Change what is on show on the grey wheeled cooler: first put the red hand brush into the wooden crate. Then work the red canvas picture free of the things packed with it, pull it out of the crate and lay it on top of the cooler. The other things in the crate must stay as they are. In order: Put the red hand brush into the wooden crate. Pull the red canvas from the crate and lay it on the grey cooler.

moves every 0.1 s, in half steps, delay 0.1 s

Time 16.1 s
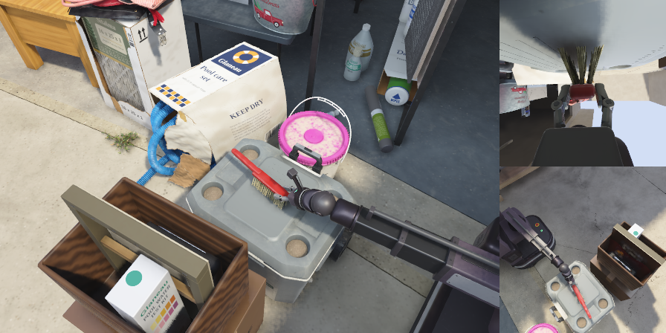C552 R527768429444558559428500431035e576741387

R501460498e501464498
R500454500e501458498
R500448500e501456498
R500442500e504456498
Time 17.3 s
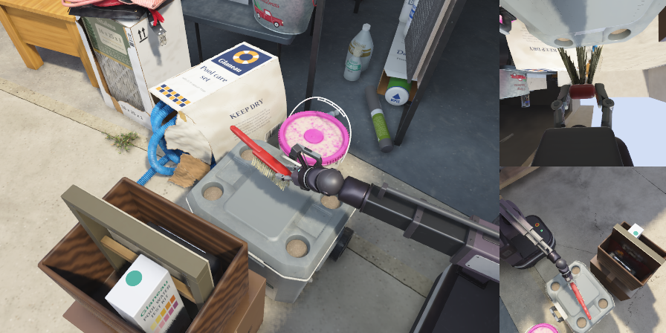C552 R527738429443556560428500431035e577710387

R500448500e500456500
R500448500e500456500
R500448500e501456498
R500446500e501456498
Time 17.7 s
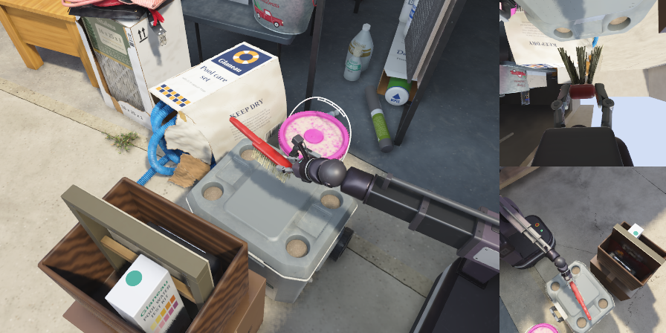C552 R527729429443556560428500431035e577703387

R501446498e501456498
R501444498e501456498
R500448500e500456500
R498448499e500456500
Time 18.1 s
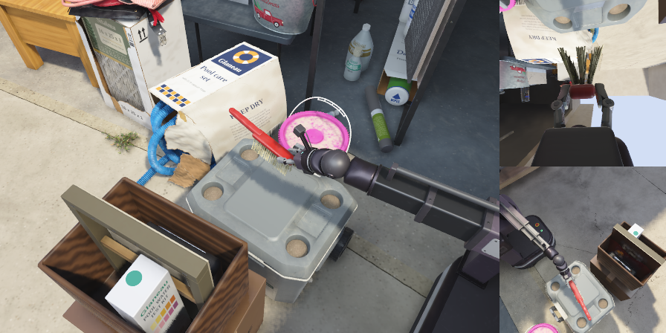C552 R528719429443556560428500431035e577693387

R500446500e501456498
R500446500e501456498
R500446500e503456499
R501446498e501456498
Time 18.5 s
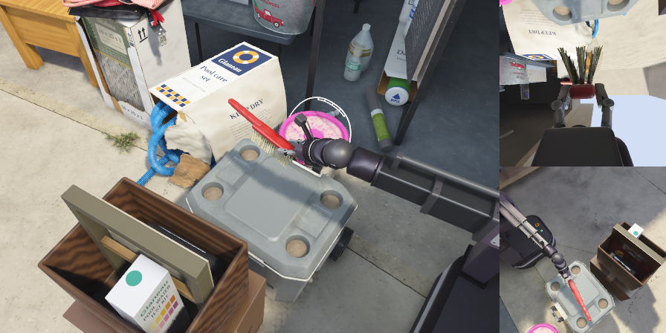C552 R527708429443556560428500431035e577680387

R501448498e501456498
R500446500e501456498
R500446500e500456500
R500446500e501456498
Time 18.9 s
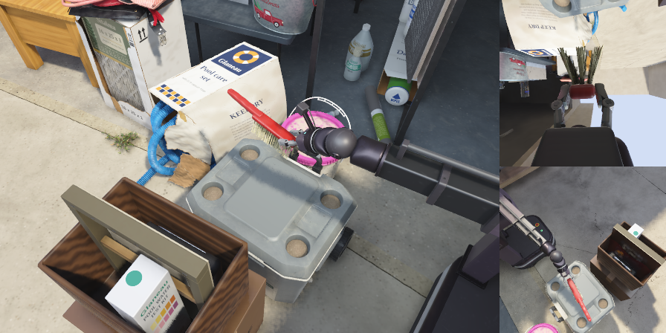C552 R527699429443556560428500431035e577673387

R500448500e501456498
R500448500e500456500
R501446498e501456498
R501448498e501456498
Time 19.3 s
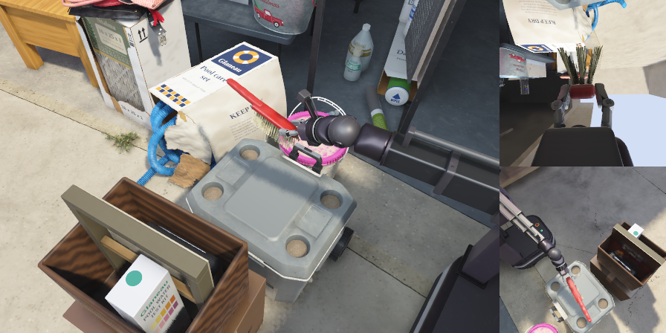C552 R527688429443556560428500431035e577660387

R500448500e500456500
R500448500e500456500
R500450500e500456500
R500454500e499456502
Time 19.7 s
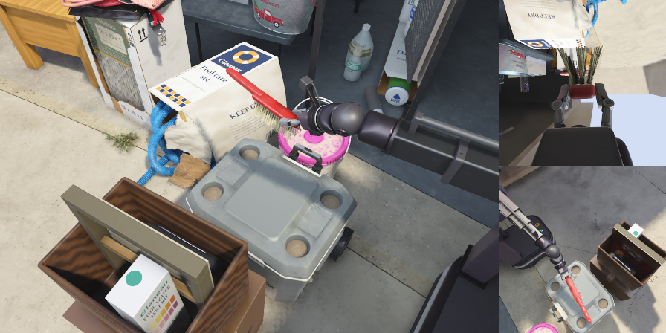C552 R527679429443556560428500431035e577653387

R500462500e499458502
R500470500e500470500
R500478500e500480500
R500486500e500488500
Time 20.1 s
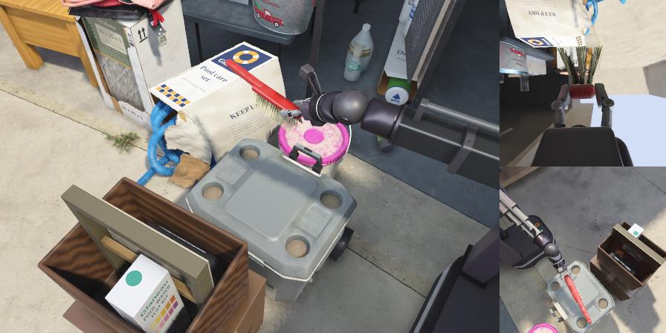C552 R527671429444557559428500431035e576643387

hold
hold
hold
R501496498
R501488498e501488498
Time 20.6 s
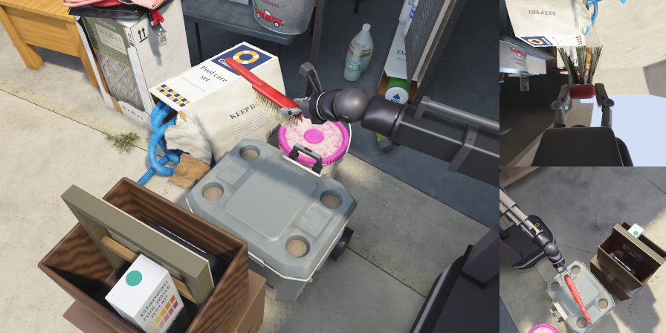C552 R527671429443557559428500431035e576643387

R499474497e500474500
R498460499e500464500
R500450500e501458498
R500442500e504456498
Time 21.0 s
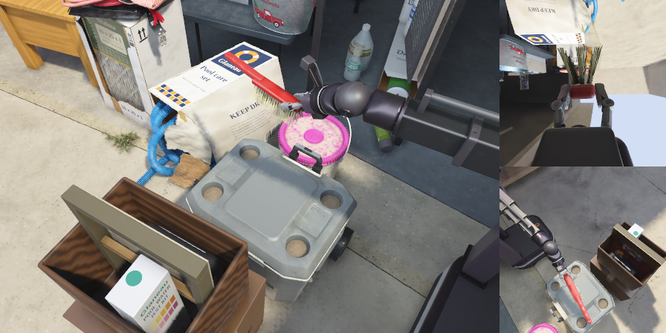C552 R527665429443557559428500431035e576638387

R501442498e504456498
R501444498e504456498
R500446500e503456499
R500448500e500456500
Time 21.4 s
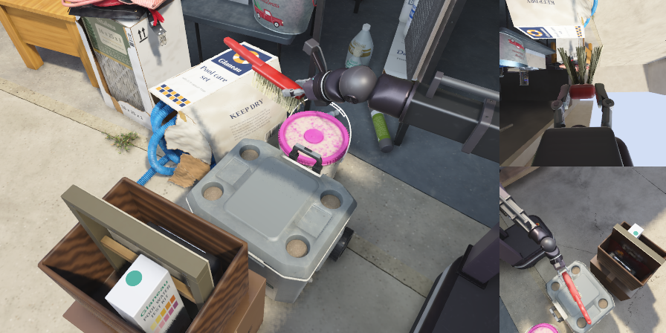C552 R527654429443556560428500431035e577628387

R500446500e501456498
R500448500e501456498
R501448498e501456498
R501448498e503456499
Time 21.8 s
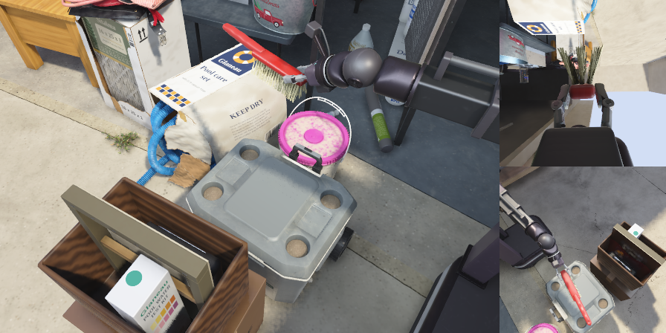C552 R527643429443556560428500431035e577616387

R500448500e501456498
R500448500e500456500
R500452500e500456500
R501462498e499458502
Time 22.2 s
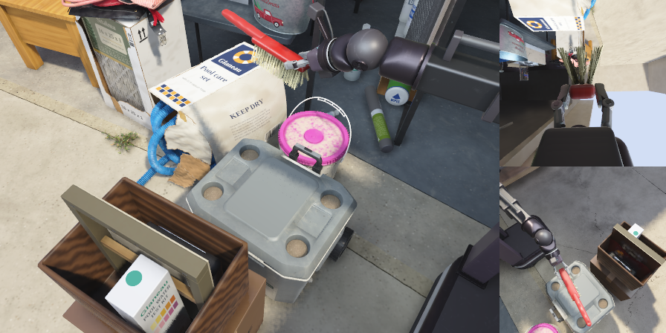C552 R527633429443556560428500431035e576606387

R500476500e499474502
hold
hold
hold
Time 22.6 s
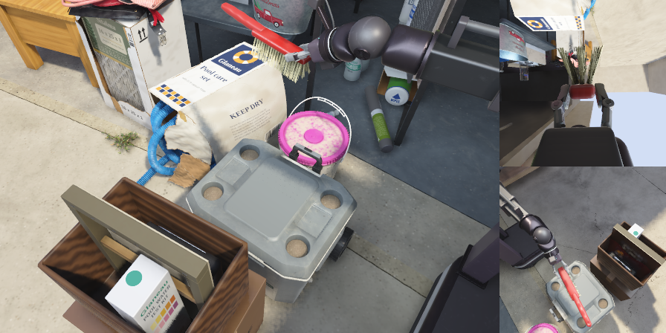C552 R527631429444557559428500431035e576603387

hold
R492500487495502504500
R481502475490506508500
R468504462482510512500
R458506451477514516500
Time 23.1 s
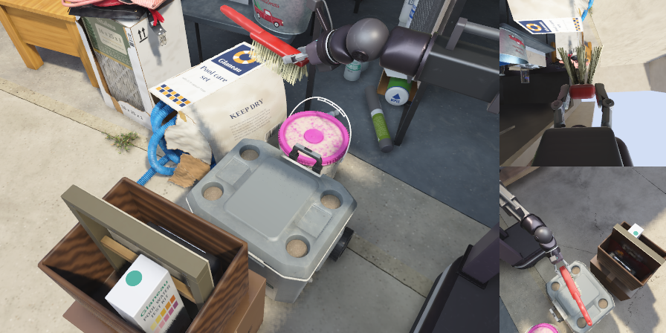C552 R524631425443559558426494433035e573603384

R450510438472518517500
R443512424466520518500
R439512414464524522500
R443510412462526521500
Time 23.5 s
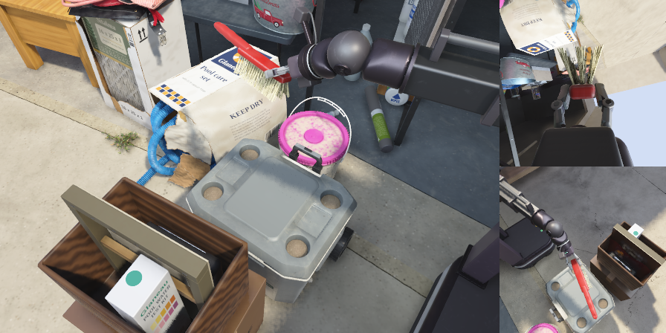C552 R513634411443564552419470449035e562603373

R446510411463524519500
R447512410465526517500
R448512405464528515500
R450510402464528515500
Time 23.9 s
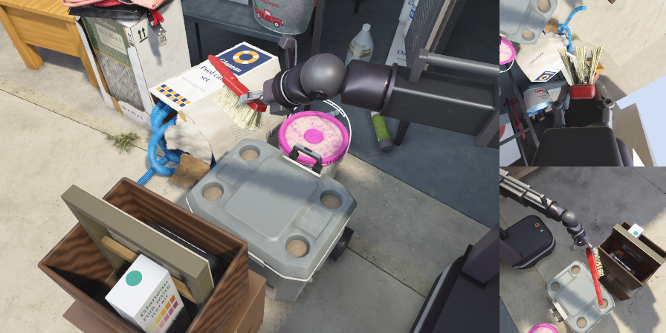C552 R502637394444569545417450474035e553603363

R454510400464528515500
R456510399465530513500
R460510397465530513500
R463510401469530511500
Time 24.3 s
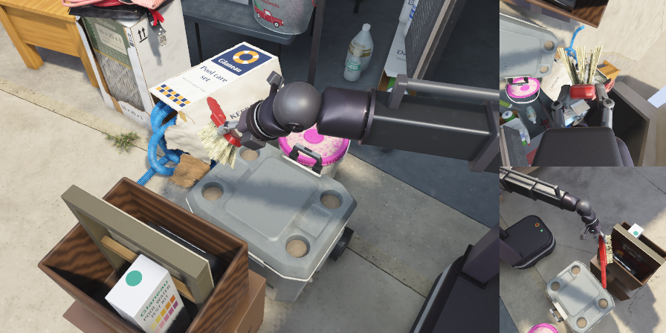C552 R491640370446576537422439512035e540602344

R472508416476526508500
R482506440482518505500
R491502470491508503500
R498500492
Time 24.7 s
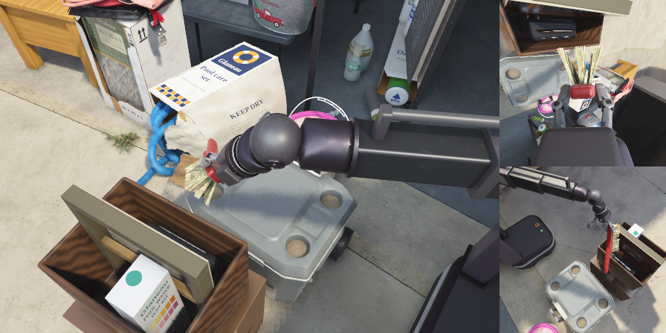C552 R485641354449579532428439534035e535602335

hold
hold
R501498498495508504500
R501500496490518508500
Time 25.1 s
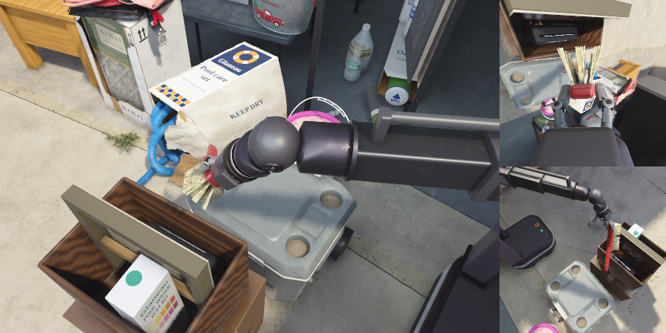C552 R485641353448580532429440536035e535602334

R498500492482528512500
R497500491477536513500
R497498491474540514500
R498498489475540517500
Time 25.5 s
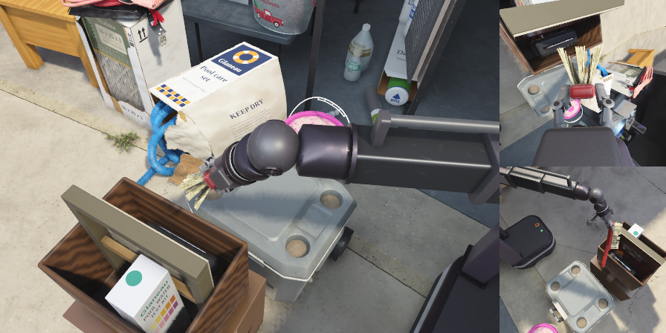C552 R485642352449580531446442560035e534603333

R499500487475540517500
R499500490476540515500
R498500492474540514500
R498500489474540514500
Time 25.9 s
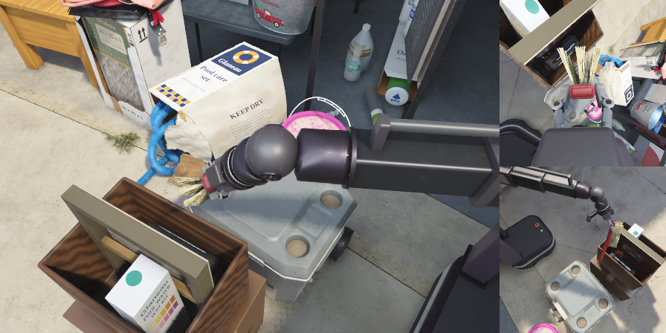C552 R484642349449580531474451583035e534603331

R498498489476540515500
R498498489476540515500
R499500490473540516500
R499500490473540516500
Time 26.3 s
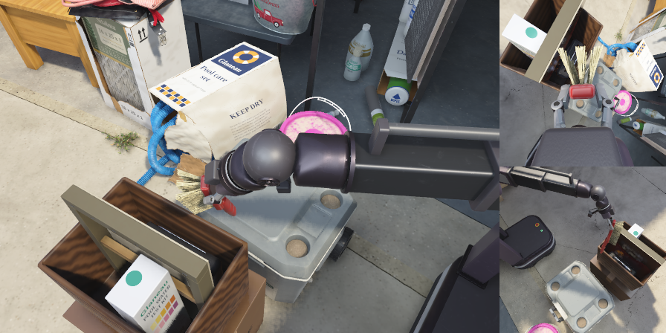C552 R484642347449581530510471595035e533603329

R498500489474542514500
R498500489477540513500
R498500492478534512500
R500498493482528509500
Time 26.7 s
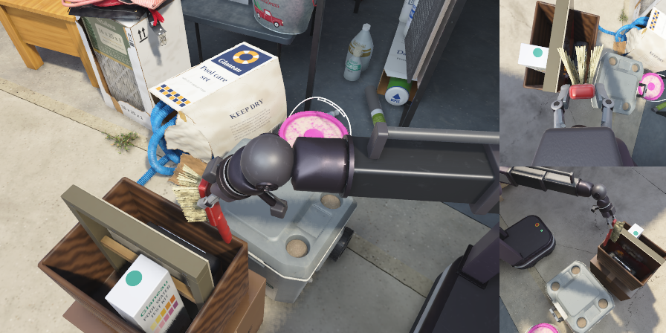C552 R483642345450581530537488592035e532603328

R500498493486522507500
R499500494491516506500
R499500497495508504500
hold
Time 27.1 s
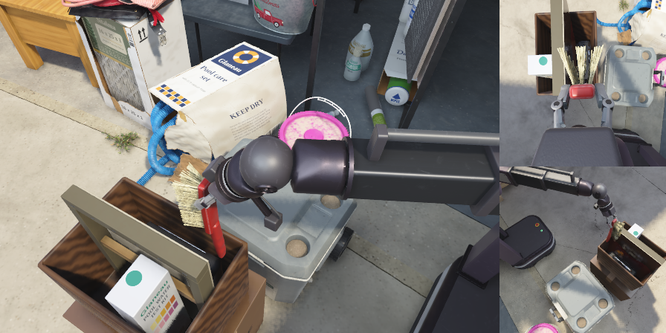C552 R483642344450581530550499586035e532602327

hold
R500500500
R500506500e500508500
R502516501e500518500
R503526499e501528498
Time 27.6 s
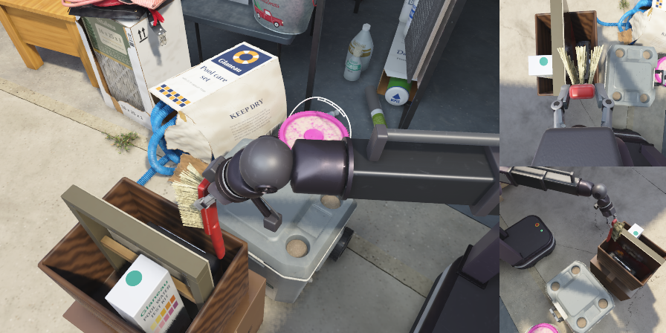C552 R483643344450581530550500586035e532603327

R501534498e500534500
R500542500e498540499
R500548500e497544501
R500556500e494544501
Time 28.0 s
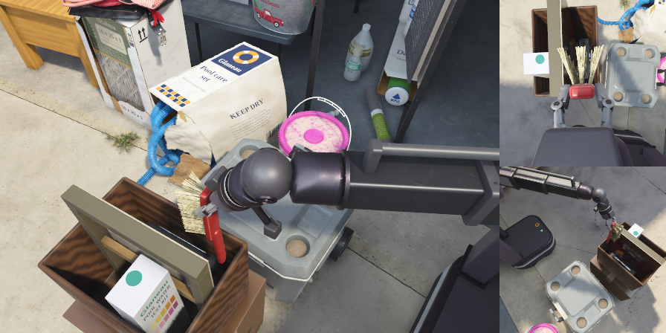C552 R483650344450581530550500586035e532610327

R500556500e494544501
R500554500e496544502
R501552498e500544500
R501550498e500544500
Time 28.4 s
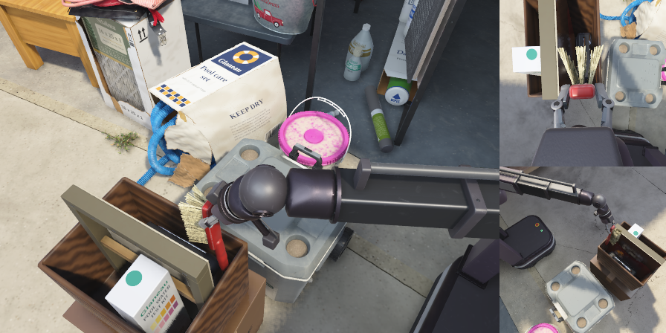C552 R483661344451582529550500586035e532620327

R500552500e498544499
R500554500e497544501
R500554500e497544501
R500552500e500544500
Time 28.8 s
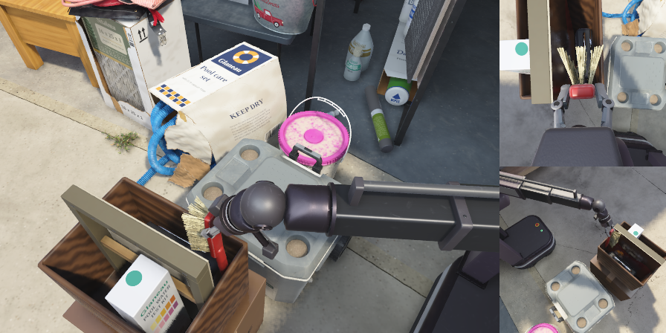C552 R483671344451582529550500586035e532630327

R500552500e500544500
R501552498e500544500
R501552498e500544500
R500552500e500544500
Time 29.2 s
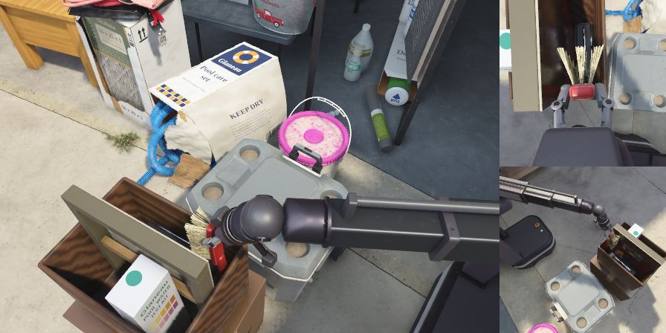C552 R483681344451582529550500586035e532640327

R500550500e500544500
R502554501e500544500
R503554499e499544502
R500552500e498544499
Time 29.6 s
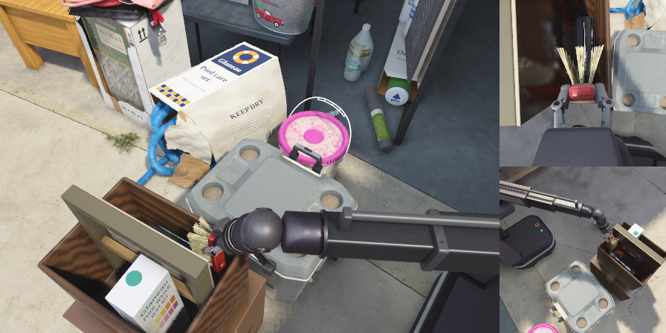C552 R483691344451582529550500586035e532650327

R500552500e498544499
R500550500e498544499
R501552498e500544500
R501550498e498544499
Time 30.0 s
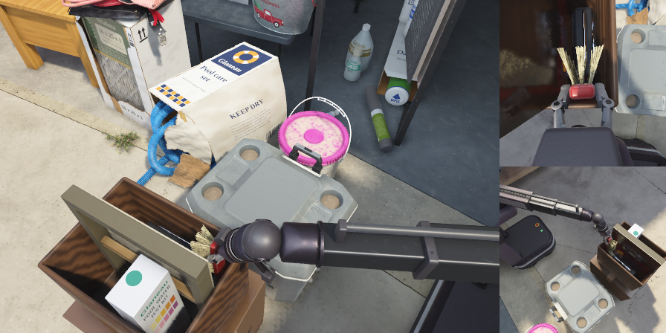C552 R483700344451582529550500586035e532660327

R500548500e501544498
R500540500e504544498
R500530500e504532498
R501516498e501518498
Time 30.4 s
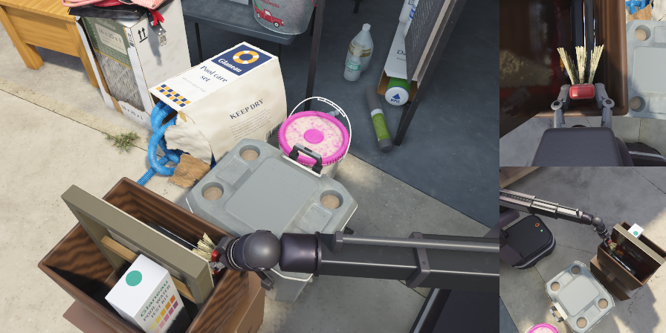C552 R483711344450581530550500586035e532672327

Re500506500
R500500500
R500500500
hold
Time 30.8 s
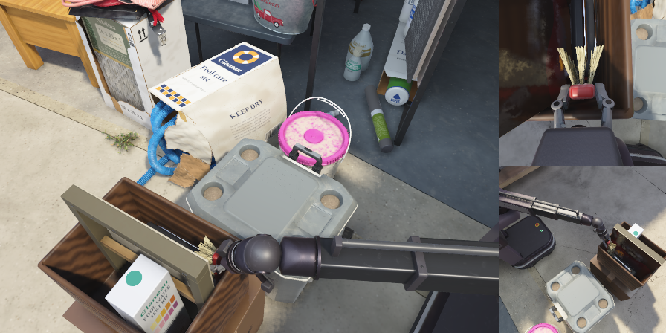C552 R483712344450581530550500586035e532672327

hold
R500500500500502500514
hold
R500500500500500500500
